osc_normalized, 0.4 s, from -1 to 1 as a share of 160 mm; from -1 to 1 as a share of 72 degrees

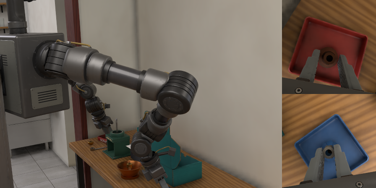R 358 -419 42, 36 -20 -91, -49 -87 0, 19. L 647 277 41, 46 2 -89, 3 -100 0, 34. Base. Camera -558 -1293 664, 67 72 -20, 73 -68 -4

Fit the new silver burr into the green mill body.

[0.010, 0.070, 0.274, 0.002, 0.000, 0.014, 1.00, -0.040, -0.009, 0.219, -0.005, 0.004, -0.014, 0.23, 0.000, 0.000, 0.000]
